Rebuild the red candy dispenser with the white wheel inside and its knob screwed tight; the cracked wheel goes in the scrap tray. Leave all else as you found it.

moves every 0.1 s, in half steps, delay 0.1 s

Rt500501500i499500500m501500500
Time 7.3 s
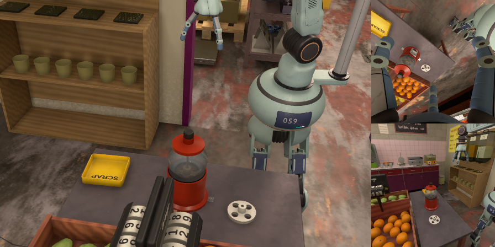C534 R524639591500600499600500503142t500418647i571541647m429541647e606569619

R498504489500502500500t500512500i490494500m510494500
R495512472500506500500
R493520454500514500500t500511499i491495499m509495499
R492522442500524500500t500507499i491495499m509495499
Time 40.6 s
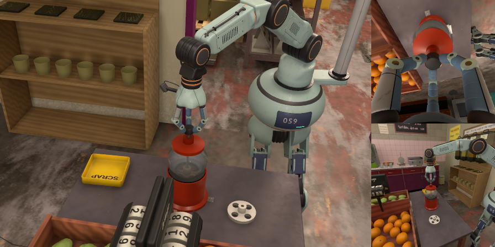C534 R510680516500600500582500557025t500479646i518510646m482510646e572606577

R544486535500512500500
R560510548500518500500
R569534554500524500500
R568554553500526500500
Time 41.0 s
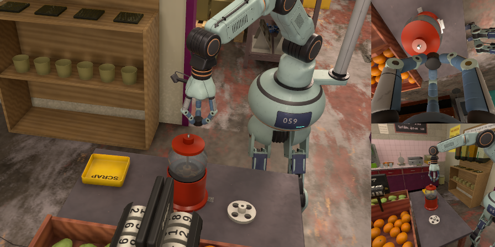C534 R521679524500600500588500548025t500479646i518510646m482510646e582592584

R562570547502526499500
R556580542502526499500
R549590536500528500500
R542594532499528498500
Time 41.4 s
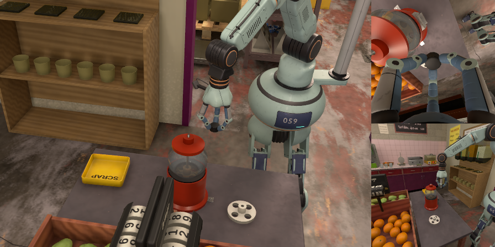C534 R535695534500600500596500529025t500479646i518510646m482510646e587588587

R535600527501526497500
R529604521502526499500
R522604514500528500500
R515606511500528500500
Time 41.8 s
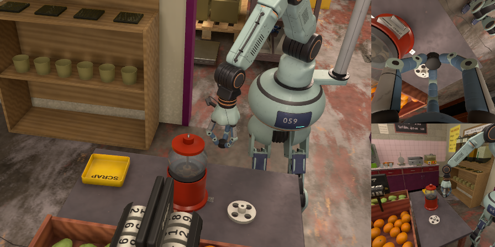C534 R542717539500600500600500509025t500479646i518510646m482510646e584593581

R510604508500526500500
R507602503498524501500
R503588501498516501500
R502572499500508500500
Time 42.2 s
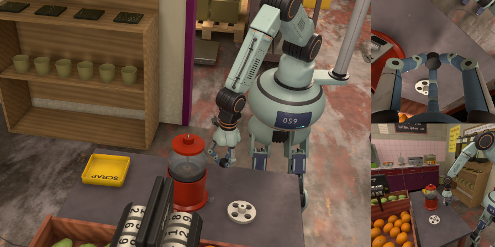C534 R544740541500600500599500490025t500479646i518510646m482510646e578606573

R500548500500504500500
R500532500
R500522500
R500516500
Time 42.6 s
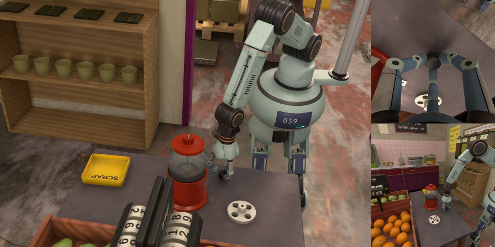C534 R544749541500600500599500487025t500479646i518510646m482510646e575612570

R500508500
R500504500
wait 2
Rt500506498i492494496m508496497
R500502500t500499500i499500500m501500500
R500500500t500498500i502501500m498501500
R500496500t500496500i503502500m496502500
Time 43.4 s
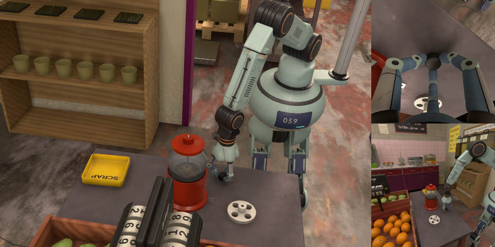C534 R544750541500600500599500487028t500477646i519511646m481510646e575612569

R500482500t500490500i509505500m490506500
R500462500t500489500i510506500m490506500
R498432501500502500500t500493500i507504500m493504500
R498410501500504500500m497502500
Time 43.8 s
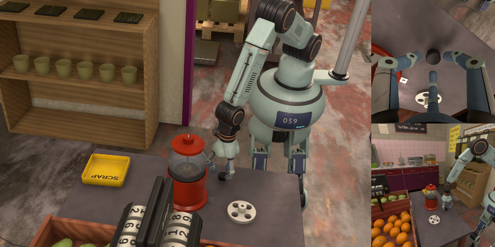C534 R544745541500600500599500487047t500467646i527516646m473515646e576609571

R494394499500506500500
R490390492500510500500
R481390486502510499500
R475394481502510499500
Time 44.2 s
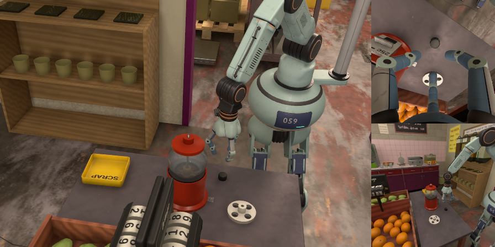C534 R542719539500600500598500480050t500466646i529517646m472516646e584593581

R467398477502510499500
R462402473500510500500
R455406466500510500500
R451410461500510500500
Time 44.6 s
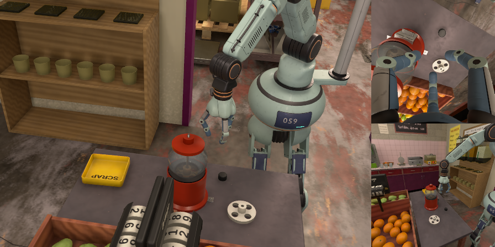C534 R534697533500600500596500473050t500466646i529517646m472516646e586589586

R443416456500512500500
R438426453500512500500
R436442449500510500500
R436460449500508500500
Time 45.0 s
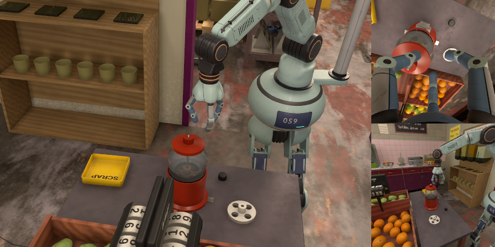C534 R520680523500600500594500465050t500466646i529517646m472516646e579595582

R445486455500506500500
R456514465500504500500
R474544479
R489560491498502501500
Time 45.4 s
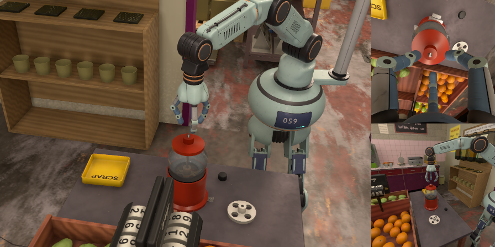C534 R511682516501600500593499462050t500466646i529517646m472516646e571607576

R498554497
R501538497
R500522500
R500508500
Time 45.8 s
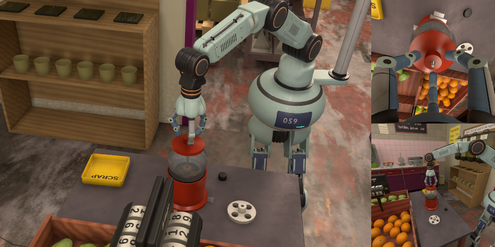C534 R510691515500600500592500462050t500466646i529517646m472516646e570609575

hold
hold
Rt500504500i496498500m504498500
hold
Rt500504500i496498500m504498500
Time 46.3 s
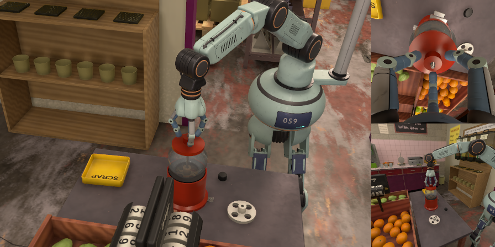C534 R510691515500600500592500462047t500468646i527516646m473516646e570609575

Rt500504500i496498500m504498500
Rt500504500i496498500m504498500
Rt500504500i496498500m504498500
Rt500504500i496498500m504498500
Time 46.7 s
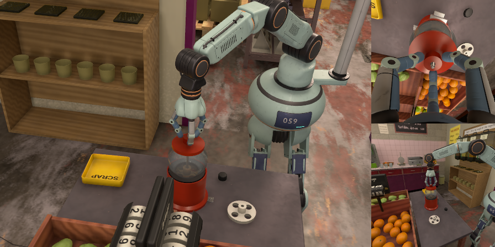C534 R510691515500600500592500462036t500473646i523513646m478513646e570609575

Rt500504500i496498500m504498500
Rt500504500i496498500m504498500
Rt500501500i499499500m501499500
Rt500507497i490494495m510494495
Rt500515493i482489489m519489489
R500498500t500519490i476486485m524486485
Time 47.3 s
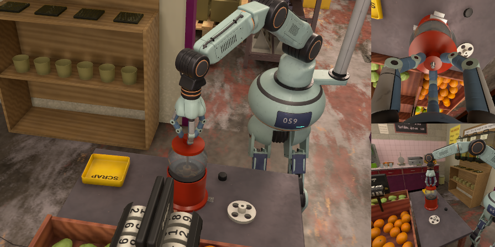C534 R510691515500600500592500461028t500477646i519511646m481511646e570609575

R500482500i478487487
R500462500
R500440500t500517492
R499426503m522486487
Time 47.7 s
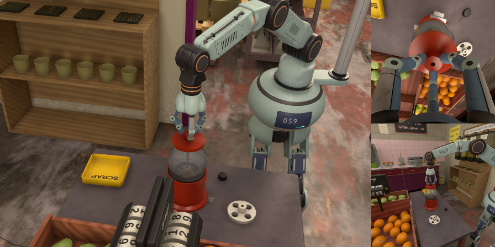C534 R510684515500600500592500462027t500478645i519511646m481511646e571608576

R491430511
R481450525502502499500
R464472547502506499500
R449496564500510500500
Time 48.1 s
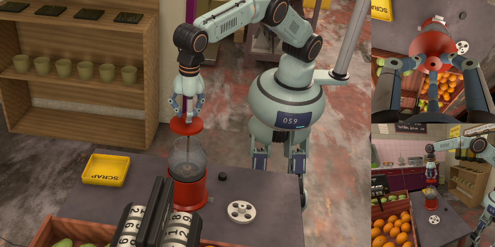C534 R506672521500600500592500460027t500478646i519511646m481511646e570605579

R439522574500512500500
R440544575501512502500
R446566566501512502500
R453578559500512500500
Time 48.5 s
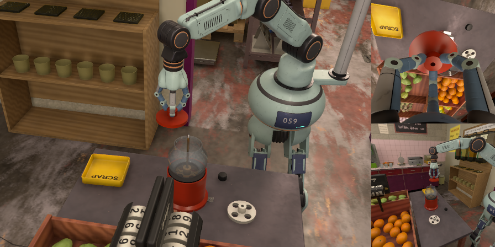C534 R494681537500600500587500451027t500478646i519511646m481511646e564605586

R462588548500512500500
R467596540501512502500
R474602530501512502500
R481604522500514500500
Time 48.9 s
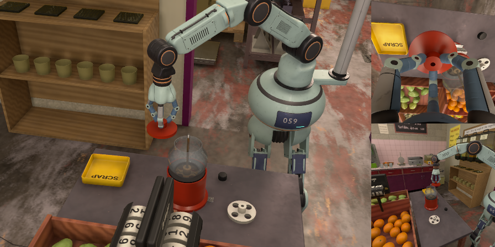C534 R486702546500600500583500444027t500478646i519511646m481511646e557611587

R487606516500514500500
R491608511501512502500
R496608505499512503500
R499606503498512501500
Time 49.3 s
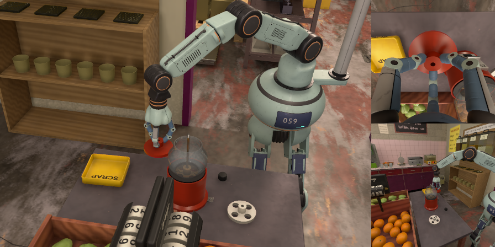C534 R484726548500600501576500436027t500478646i519511646m481511646e551623585

R500590500500508500500
R499574498500504500500
R502552499
R502536499
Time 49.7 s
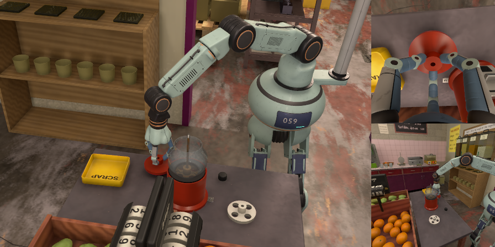C534 R484742549501600501574500432027t500478646i519511646m481511646e548631583

R500522500
R500518500
hold
hold
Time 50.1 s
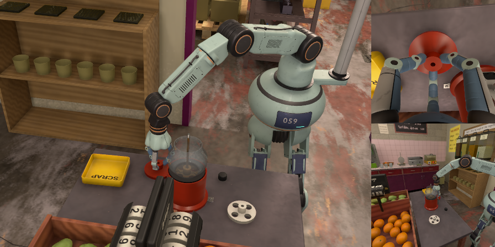C534 R484746548500600500574500432028t500477646i519511646m481511646e547635583

Rt500513494i483490491m518490490
Rt500505499i494496498m506496498
R501502502t500499500i501500500m499500500
R501498502t500497500i503502500m497501500
R501484502t500495500i504503500m496502500
R502464499t500482500i516509500m484509500
R503434498500504500500t500471500i525514500m474515500
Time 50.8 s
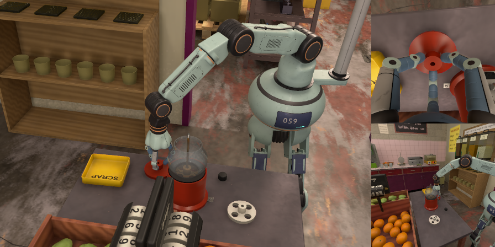C534 R484744549500600500574500432036t500473646i522513646m478513646e548632583

R504412495500508500500t500469500i529516500m471517500
R509398492500514500500t500479500i521512500
R513396484500518500500
R520394476500520500500
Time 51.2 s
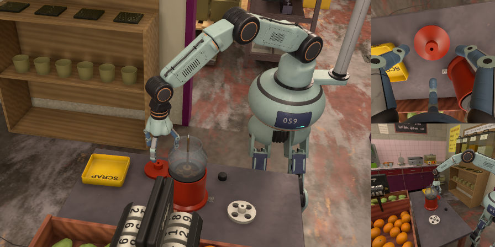C534 R486725547500600500568500427102t500440647i551529647m449529647e553619585

R524400471502520499500
R528404466502522499500
R530404460500522500500
R538408452500520500500
